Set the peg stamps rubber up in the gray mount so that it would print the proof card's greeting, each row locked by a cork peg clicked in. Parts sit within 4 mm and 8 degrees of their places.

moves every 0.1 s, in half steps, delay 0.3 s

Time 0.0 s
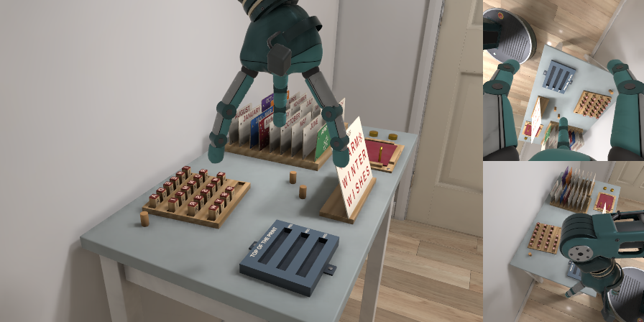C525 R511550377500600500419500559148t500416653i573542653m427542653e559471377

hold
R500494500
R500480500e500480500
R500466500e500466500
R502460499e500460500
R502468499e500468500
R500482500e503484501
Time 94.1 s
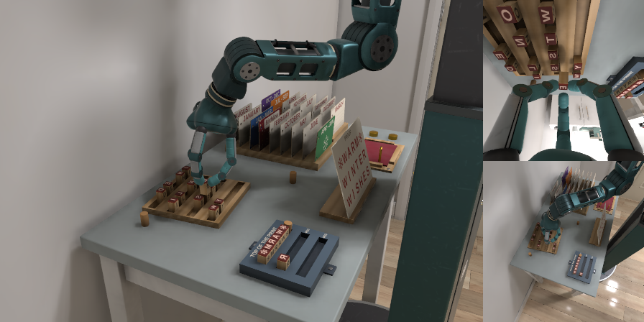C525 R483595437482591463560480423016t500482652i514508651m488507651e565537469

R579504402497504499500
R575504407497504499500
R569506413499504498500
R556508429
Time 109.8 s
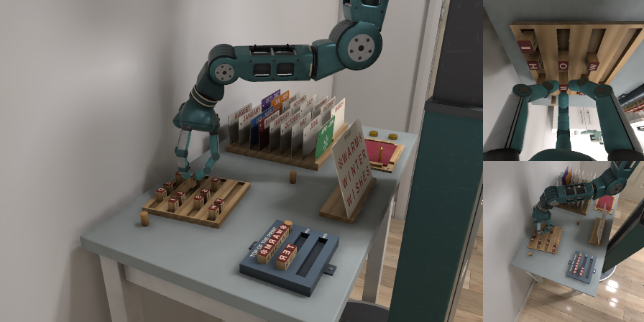C525 R472602458485591463563480425015t500483652i515509652m488507651e557537470

R574490417499504498500
R583492409497504499500
R582494407497506499500
R580498408497506499500
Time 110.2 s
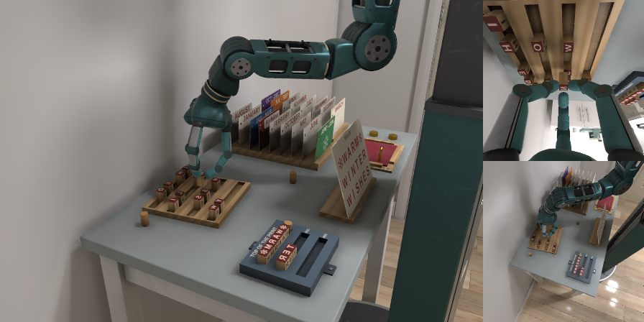C525 R481597448484591463561480424015t500483652i515509652m488507651e564537470

R579500406497506499500
R581502405497504499500
R581504405497504499500
R575506411498504497500
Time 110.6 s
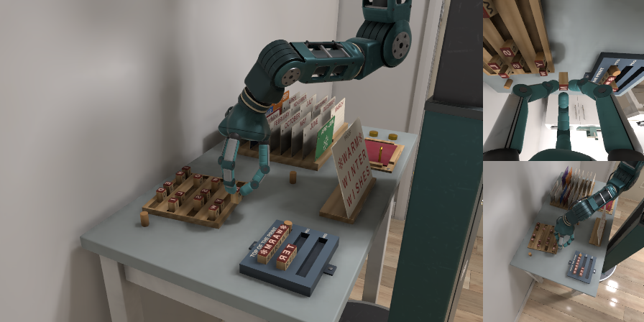C525 R497595430482591463558479422015t500483652i515509652m488507651e573537474

R568508421498504497500
R551508442
R532508465499502498500
R513506484
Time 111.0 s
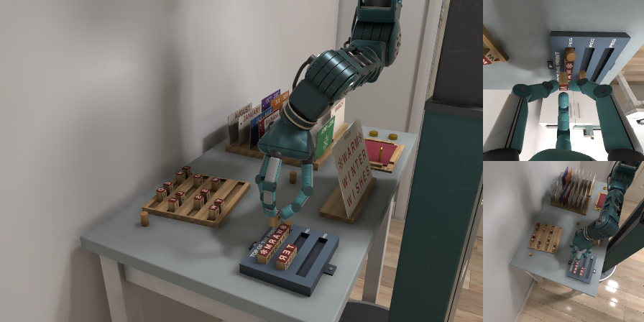C525 R516596408480590462555479419015t500483652i515509652m488507651e569537474

R504502495
hold
hold
R499512498
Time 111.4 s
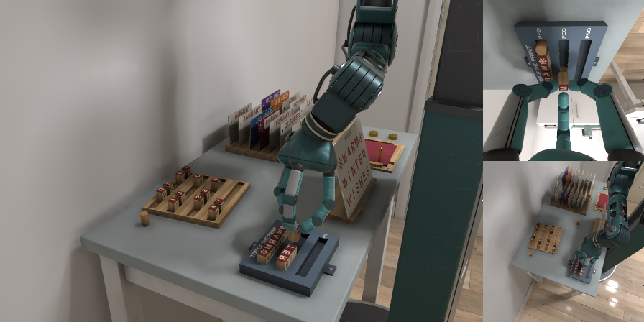C525 R522598402479590463554478418015t500483652i515509652m488507651e567537471

R501524497
R500522500
R500516500
R501514502
R500514500
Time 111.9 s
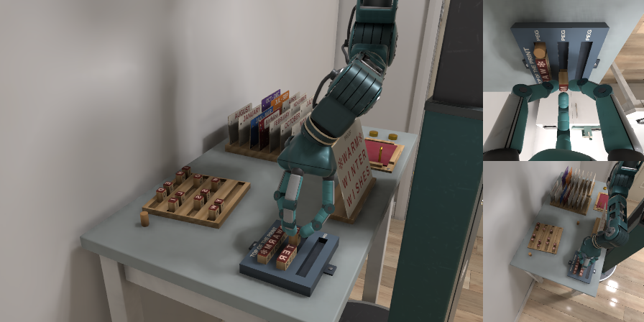C525 R522600402480590462554478419015t500483652i515509652m488507651e566537470

R500512500
R500512500
R498508497
R497504495
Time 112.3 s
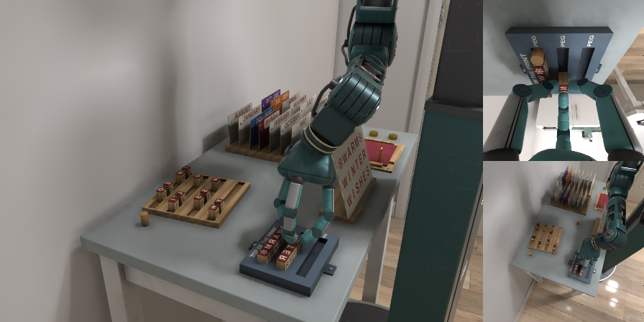C525 R522604402480590462554478419015t500483652i515509652m488507651e566537470

R498502497t500502500i496498498
hold
hold
Rt500501499i498499499
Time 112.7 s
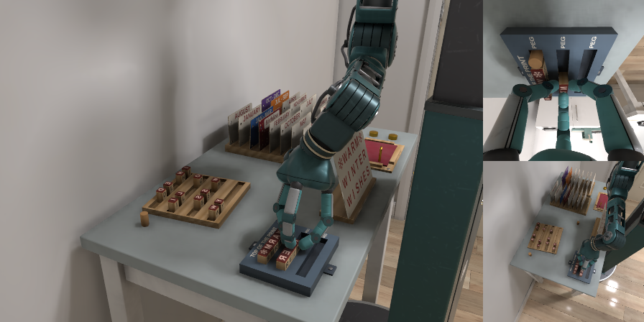C525 R521605401480590462554478419015t500483652i515509652m488507651e566537469

Rt500500499i500500501
Rt500499499i501501500m499501500
Rt500498500i502501500m498501500
hold
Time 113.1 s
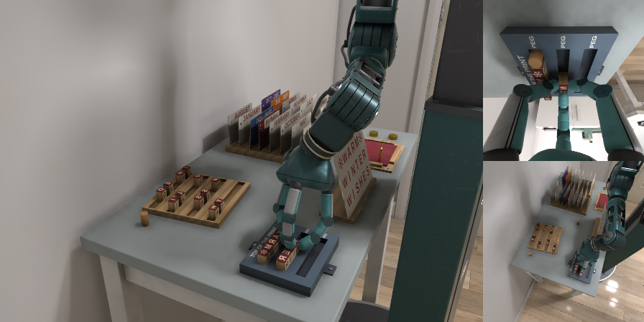C525 R521605401480590462554478419015t500483652i515509652m488507650e566537469

hold
Rt500497500i502501500m497502500
R502498499t500496500i501501500
R502496499
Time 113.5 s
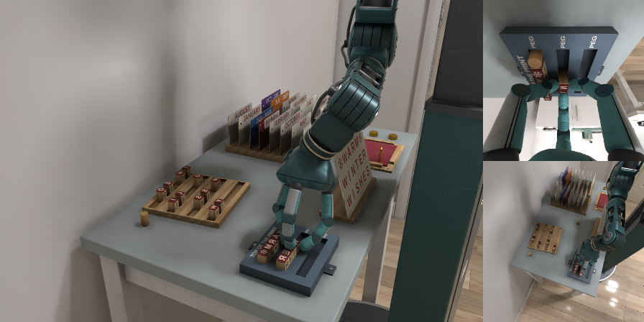C525 R521605401480590462554478419018t500482652i517510652m487507650e566537469

R500490500
R500484500t500500501
R500476500i501500500m499501501
R494476509t500499500i499500500m497502502
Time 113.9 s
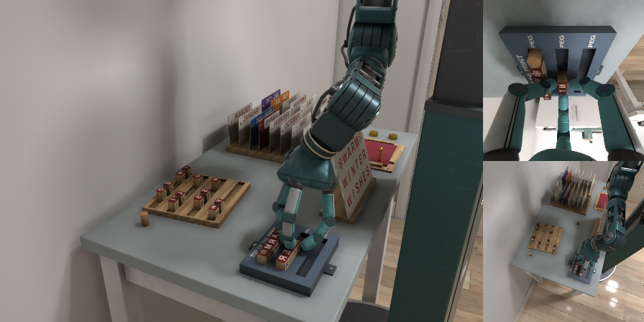C525 R521605401480590462554478419023t500479651i518510652m485509650e566537469

R482484527t500502499i496498499m501499500
R462492554500498500500t500501500i500500501m499501501
R439492582500496500500t500503499i498499499m502499499
R426494602500494500500i498499499
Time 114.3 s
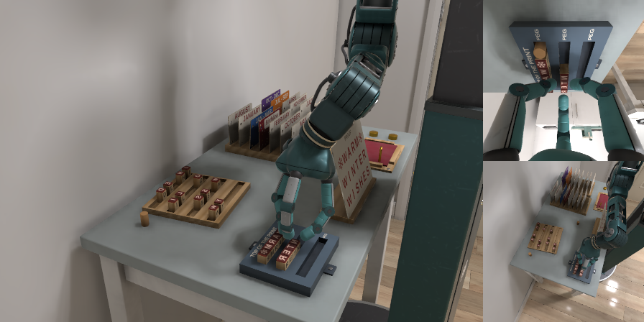C525 R520600402480590462554478419025t500478652i518510652m483510651e566537470

R424496606501494502500t500500501i501501500m499501501
R424498606503496501500i502501501
R424498606503496501500t500499501
R421500605501496502500
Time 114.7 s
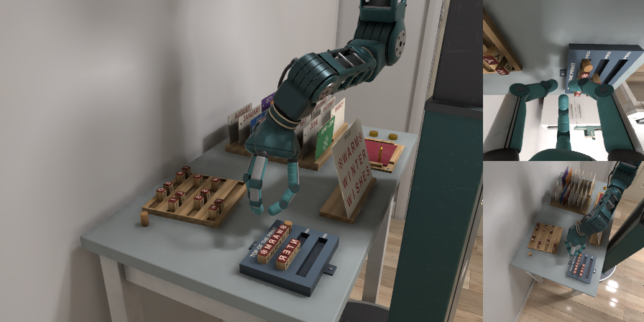C525 R507599421482590461557477421020t500481651i515509651m484509651e572537476

R421504605501496502500
R421504608504496502500
R421506608504494502500
R424506603
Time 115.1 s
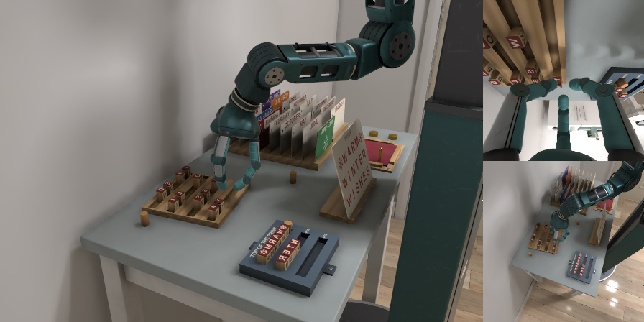C525 R490598444484591461559477423024t500480652i517510652m483510652e574537473

R429508595503496501500
R443508577503496501500
R464508550
R482506527
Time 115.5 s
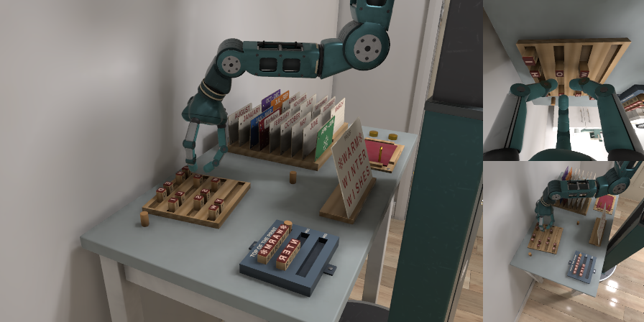C525 R474600467485591461562479425024t500479652i517510652m483510652e561537470

R494502509
hold
hold
hold
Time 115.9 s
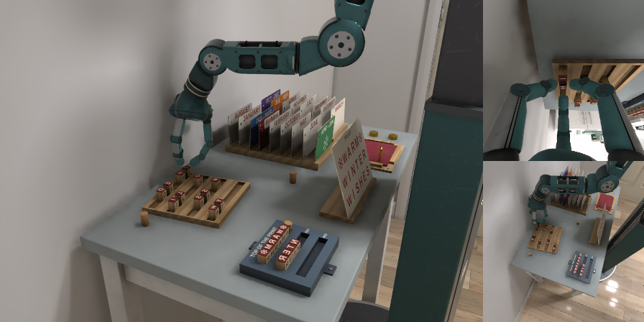C525 R467602476485591462564479426024t500479652i517510652m483510652e551536473

R498510501
R501520502
R501520502
R501516502
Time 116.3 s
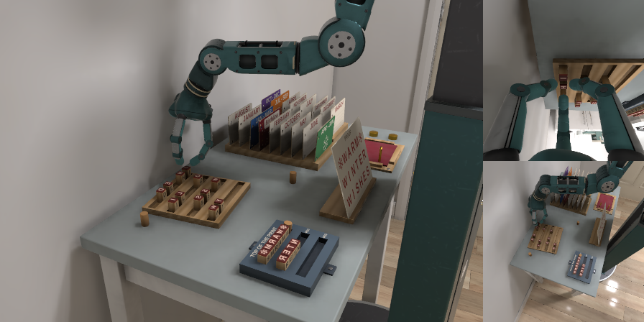C525 R467601476485591462563480425024t500479652i517510652m483510652e551536473

R500510500
R500506500t500503500i498499500m502499500
R500502500500498500500t500502499i498499499m503499499
Rt500503498i496498498m504498498
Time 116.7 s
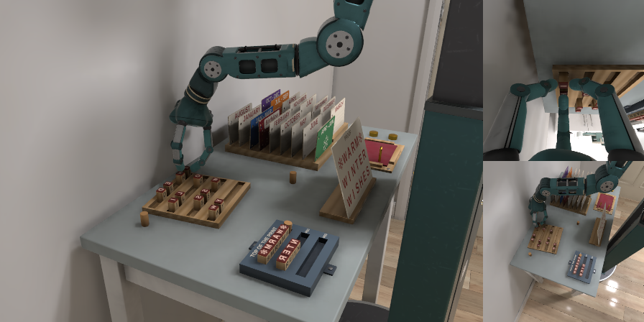C525 R467606477485591462563480425024t500479652i517510652m483510652e550535473

Rt500503499i496498498m504497498
Ri497498499
hold
Rm500500501
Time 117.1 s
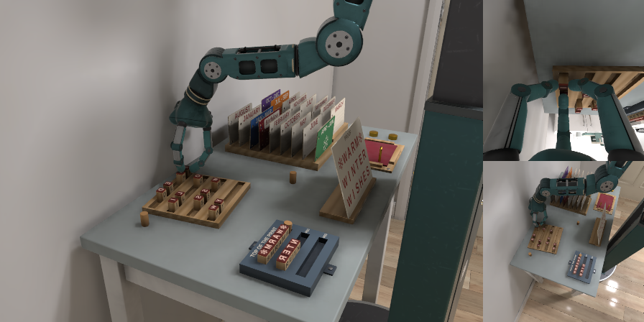C525 R467606477485591462564480426019t500482651i515509651m485509651e550535473

Ri497498499
hold
Rt500502499
hold
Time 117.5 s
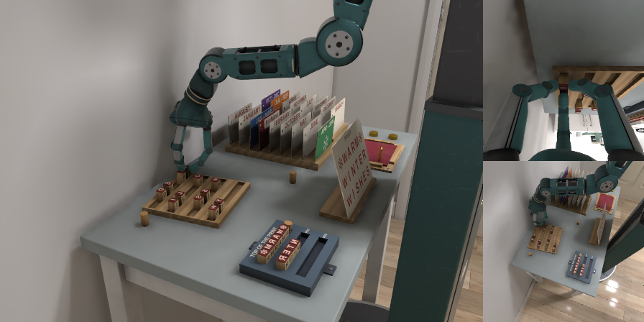C525 R467606477485591462564480426017t500483652i515509651m487508651e550535473

R500492500
R502480499
R499466498i498498499m502499499
R502460499
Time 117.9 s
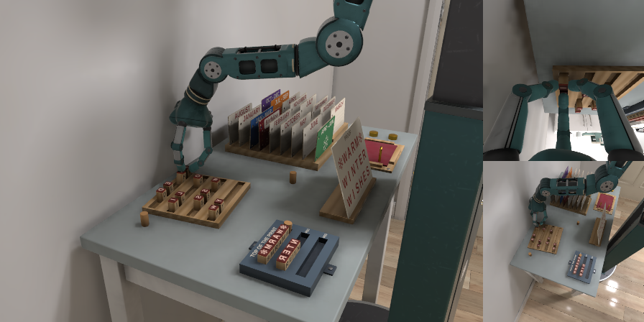C525 R467606477485591462564480426017t500483652i515508651m486508651e550535473

R515468490500496500500
R532484476500492500500
R559492456498486501500
R583494440498480501500
